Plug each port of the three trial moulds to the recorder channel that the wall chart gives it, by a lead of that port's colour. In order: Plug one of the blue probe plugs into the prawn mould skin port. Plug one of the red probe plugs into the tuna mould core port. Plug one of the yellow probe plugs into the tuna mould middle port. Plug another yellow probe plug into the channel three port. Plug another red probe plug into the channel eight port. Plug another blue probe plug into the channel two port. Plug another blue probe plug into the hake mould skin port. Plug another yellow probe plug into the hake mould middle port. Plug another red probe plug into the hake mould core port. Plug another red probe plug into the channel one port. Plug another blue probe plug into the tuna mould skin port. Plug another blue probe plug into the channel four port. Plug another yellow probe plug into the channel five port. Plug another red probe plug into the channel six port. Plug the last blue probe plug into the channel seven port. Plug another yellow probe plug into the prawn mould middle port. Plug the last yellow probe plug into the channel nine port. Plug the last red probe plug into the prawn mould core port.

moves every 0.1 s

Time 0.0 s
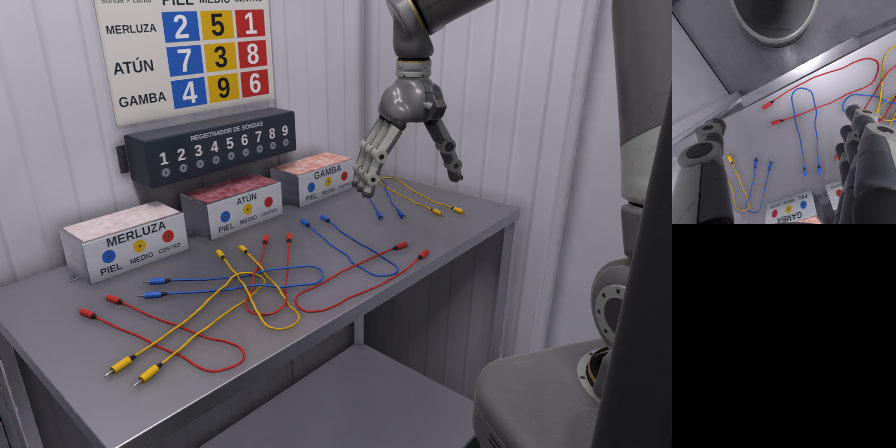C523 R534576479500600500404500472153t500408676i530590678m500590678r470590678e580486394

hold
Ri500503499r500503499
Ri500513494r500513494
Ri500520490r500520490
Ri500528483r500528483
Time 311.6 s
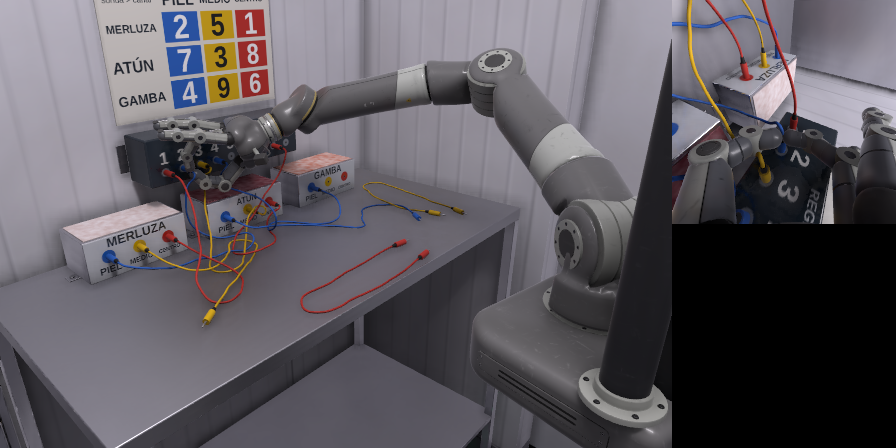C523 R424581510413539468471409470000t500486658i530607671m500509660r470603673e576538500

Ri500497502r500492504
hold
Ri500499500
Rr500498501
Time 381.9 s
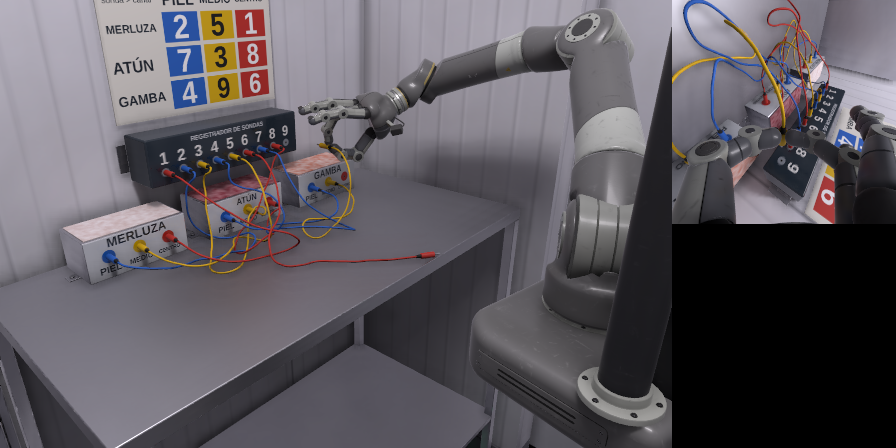C523 R493578548415544471466412467004t500484658i530595676m500512660r470595677e614522490

R464505525495497509500e470537532
R475505522
R484505516
R490503509m500478485r500499500
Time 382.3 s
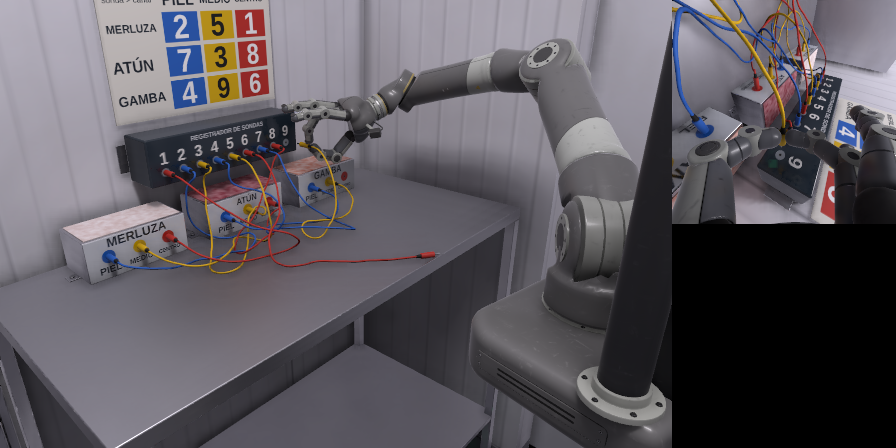C523 R483580556413539468471410469004t500484658i530595676m500512660r470595677e602535500

R494502504t500514490i500499501m500480487
R497501502t500511493i500497502m500485492r500498501
R498500501t500508494m500489494r500498501
R499500500i500499500r500499500
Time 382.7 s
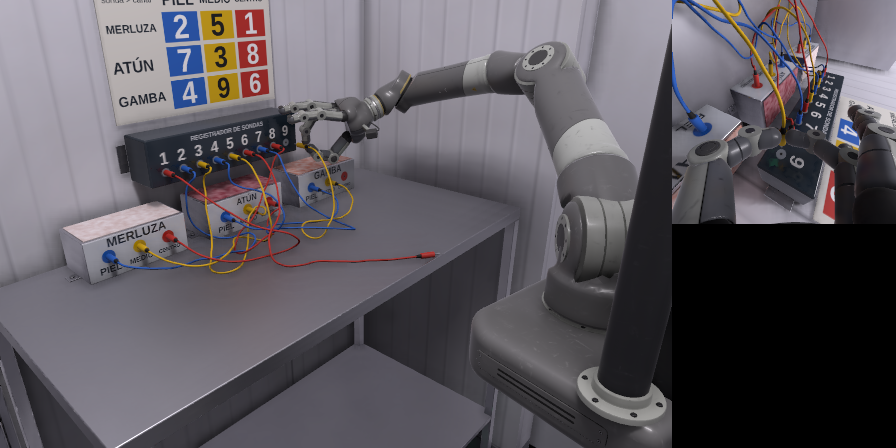C523 R482580557413539469471410469004t500484658i530593677m500512661r470593677e600536501

Rr500501499
R500500500500500501500
hold
Ri500502500
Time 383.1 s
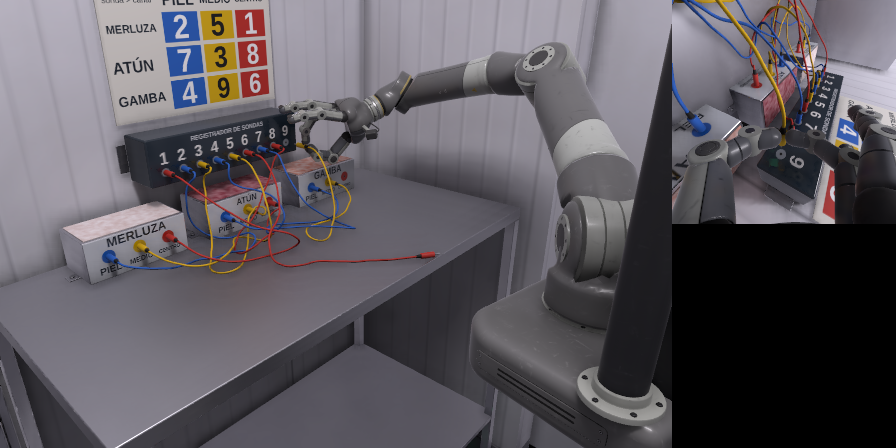C523 R482580557413538469471409469004t500484658i530593677m500512661r470594677e600536501

hold
hold
R496500504499499501500
R493501508498499502500
R491502510498499503500
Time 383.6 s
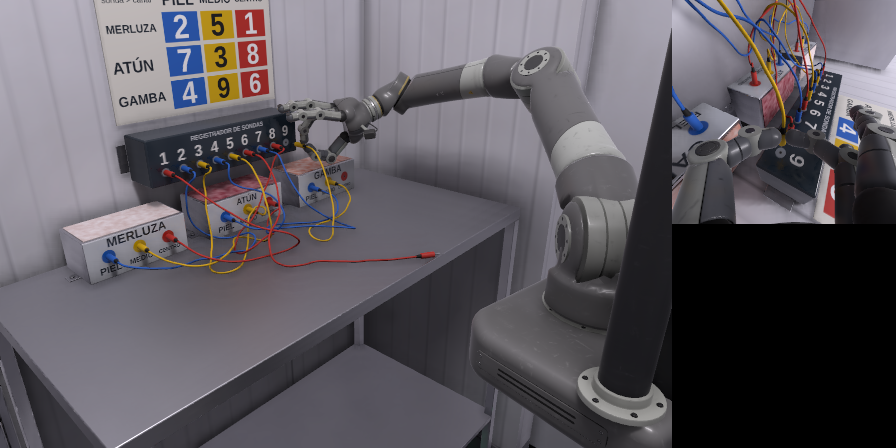C523 R480580559413537468473409470004t500484658i530595677m500512661r470594676e598539503

R491500508498498503500
R493500506
R494501505
R496499504
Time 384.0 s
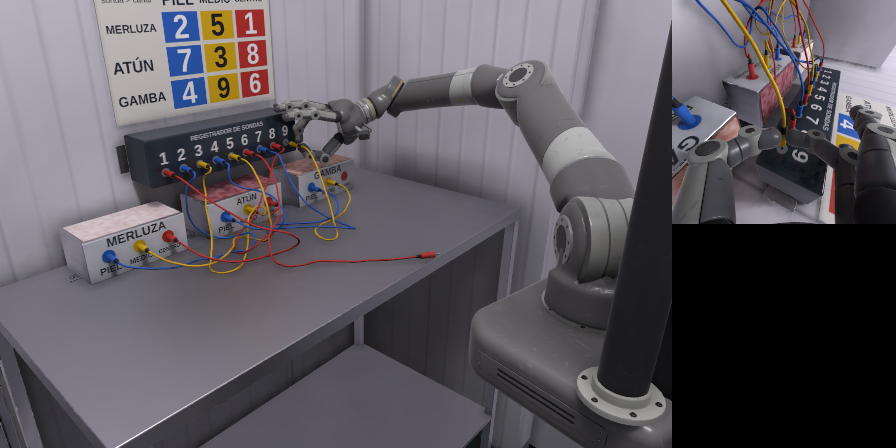C523 R477581562413534465476407471004t500484658i530595677m500512661r470594676e593545505

R497499503
R497500503
R497500503
Rt500509494m500487493r500501500
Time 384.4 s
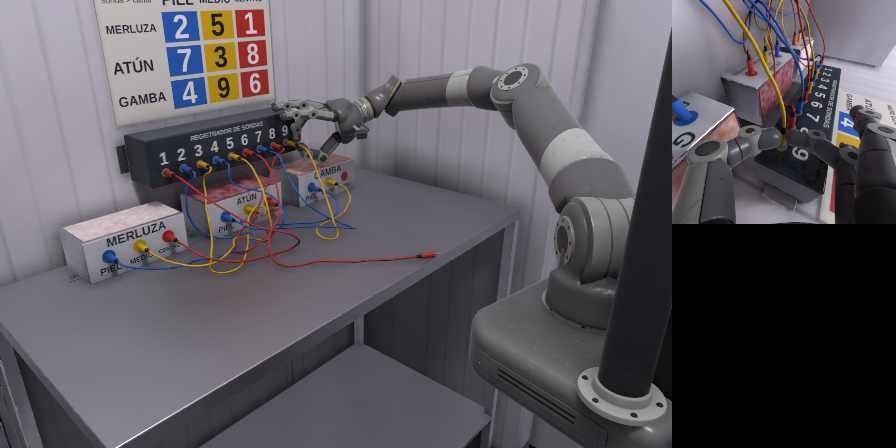C523 R476580563412534465476407471004t500485658i530595677m500512661r470594676e591546505

Rt500510493m500485491
Rt500512492m500482489
Rt500513492m500480488
R498500501t500515490m500477485
R497500503t500516489m500476484
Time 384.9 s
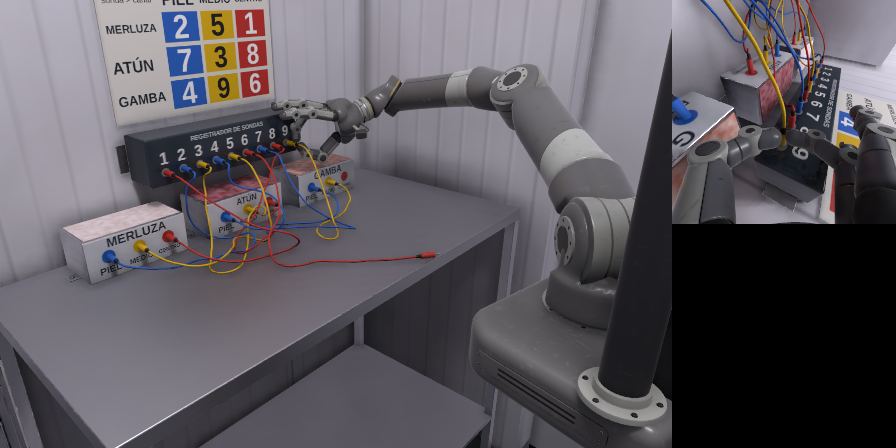C523 R475580563412534465476407471004t500485658i530595677m500512661r470595676e590546505

R495500505
R494500505
R494500505
R493500506
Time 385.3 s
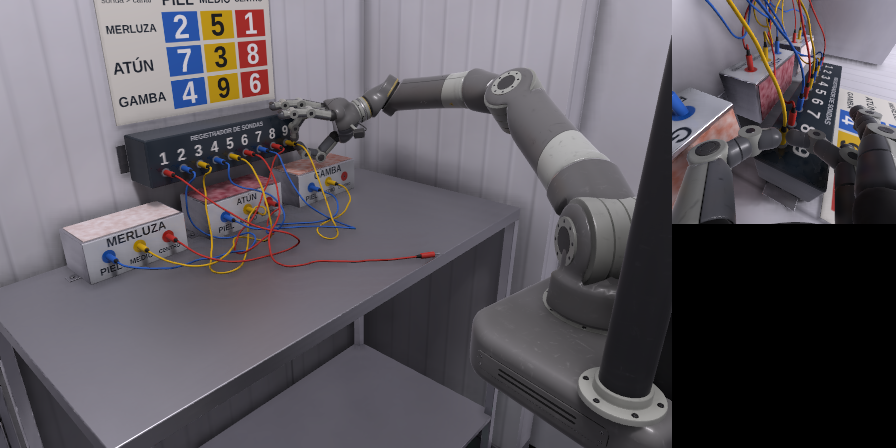C523 R474580564413534465476407471004t500485658i530595677m500512661r470595676e588548506

R493500506
R494500505
R494500505
hold
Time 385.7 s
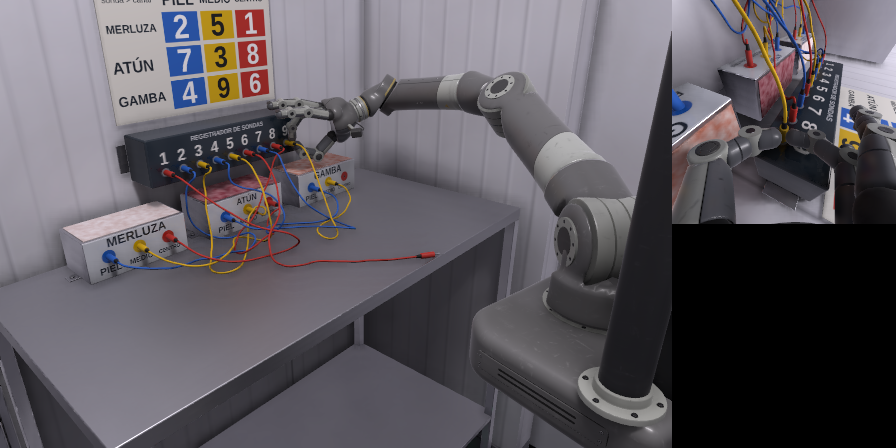C523 R473580566413534465476407471004t500485658i530595677m500512661r470595676e585550506

hold
hold
R499500500t500512493m500481488
R500500499t500504498m500493497
Rt500499500m500501500
